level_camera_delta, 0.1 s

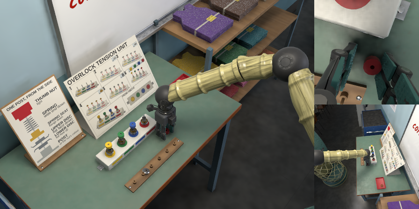R 23 1268 970, 0 100 0, 66 0 75, 42. Camera 1291, -1 75 67, 100 1 0

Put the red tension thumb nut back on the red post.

R500500500500500500460
